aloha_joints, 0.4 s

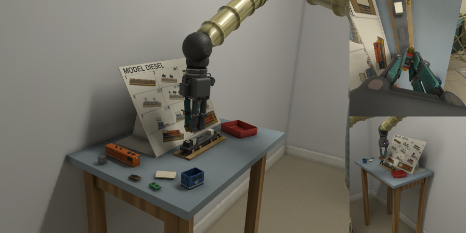R joints 120 47 45 127 -85 -60 16, 580 -199 100, 0 0 -100, -81 58 1, 17. Torso joints 672. Camera 268 616 395, 40 -86 -30, -90 -43 1
[2.100, 0.816, 0.778, 2.211, -1.492, -1.054, 0.278, 0.15, 0.672]

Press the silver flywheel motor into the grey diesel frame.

[2.094, 0.916, 0.733, 2.209, -1.542, -1.064, -0.184, 0.08, 0.673]
